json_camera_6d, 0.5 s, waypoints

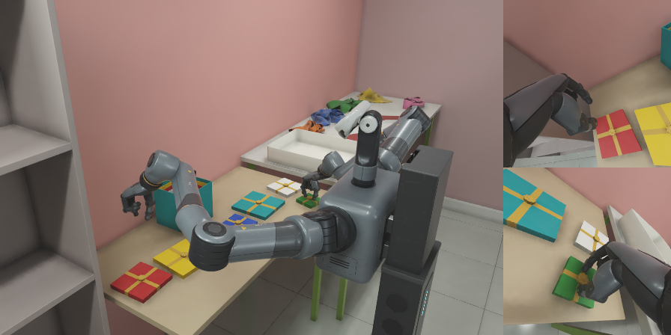R 257 122 1935, 0 91 41, -58 -34 74, 15, tips 17 24 123, 25 68 124, 6 44 74, -13 40 66. L -345 146 1371, 0 91 42, 94 15 -30, 17, tips 16 -23 123, 26 -69 125, 6 -44 74, -13 -40 66. Base. Camera 1698, 1 -91 -42
{"right": {"position": [0.257, 0.122, 1.935], "rotation": [-0.815, 0.241, -0.527, -0.580, -0.336, 0.742], "gripper": 0.015, "thumb": [0.017, 0.024, 0.123], "index": [0.025, 0.068, 0.124], "middle": [0.006, 0.044, 0.074], "ring": [-0.013, 0.040, 0.066]}, "left": {"position": [-0.345, 0.146, 1.371], "rotation": [0.337, -0.394, 0.855, 0.942, 0.145, -0.304], "gripper": 0.017, "thumb": [0.016, -0.023, 0.123], "index": [0.026, -0.069, 0.125], "middle": [0.006, -0.044, 0.074], "ring": [-0.013, -0.040, 0.066]}, "base": [0.000, 0.000, 0.000]}

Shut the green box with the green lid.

{"right": {"position": [0.257, 0.122, 1.934], "rotation": [-0.815, 0.234, -0.530, -0.579, -0.346, 0.738], "gripper": 0.008, "thumb": [0.017, 0.030, 0.123], "index": [0.025, 0.064, 0.124], "middle": [0.006, 0.044, 0.074], "ring": [-0.013, 0.040, 0.066]}, "left": {"position": [-0.344, 0.146, 1.372], "rotation": [0.348, -0.389, 0.853, 0.937, 0.146, -0.316], "gripper": 0.017, "thumb": [0.017, -0.023, 0.123], "index": [0.025, -0.069, 0.125], "middle": [0.006, -0.044, 0.074], "ring": [-0.013, -0.040, 0.066]}, "base": [0.000, 0.000, 0.000]}
